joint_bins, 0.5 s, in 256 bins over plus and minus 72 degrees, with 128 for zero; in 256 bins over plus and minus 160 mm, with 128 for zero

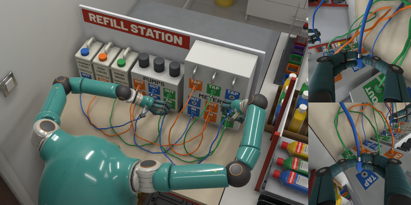R joints 79 100 -48 84 129 -81 -69, 510 -408 280, 25 50 -83, 14 83 54, 8, tips 0 -14 129, 12 9 131, -12 12 131. L joints 89 46 -67 109 68 -31 2, 485 -128 176, 23 -84 -49, 7 51 -86, 7, tips 0 13 130, 12 -10 130, -12 -12 131. Torso joints 437. Base. Camera -555 -588 1623, 57 29 -77, 42 -91 -3

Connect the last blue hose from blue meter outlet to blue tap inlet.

129 114 128 112 126 123 110 0 128 128 128 128 128 128 128 128 128 132 108 125 90 156 133 91 0 128 130 130 128 127 130 128 127 129 128 128 128 128
